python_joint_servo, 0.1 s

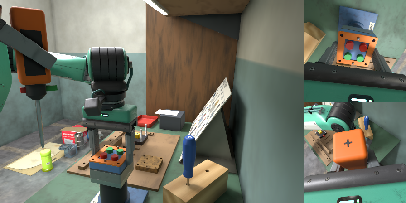R joints 120 74 -98 127 -84 51 -163, 536 -241 375, 59 52 -62, 66 -75 0, 42. L joints 81 -4 -77 68 77 -99 -31, 610 -139 152, 0 0 -100, -98 20 0, 75. Torso joints 642. Base. Camera 736 -549 387, -8 97 -24, 100 8 1
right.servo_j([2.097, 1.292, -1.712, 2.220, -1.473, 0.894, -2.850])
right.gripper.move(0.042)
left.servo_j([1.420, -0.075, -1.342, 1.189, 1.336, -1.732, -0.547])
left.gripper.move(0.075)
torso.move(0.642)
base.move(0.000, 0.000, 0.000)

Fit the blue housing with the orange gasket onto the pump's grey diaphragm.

right.servo_j([2.098, 1.292, -1.711, 2.219, -1.471, 0.895, -2.850])
right.gripper.move(0.032)
left.servo_j([1.420, -0.074, -1.347, 1.195, 1.331, -1.732, -0.542])
left.gripper.move(0.090)
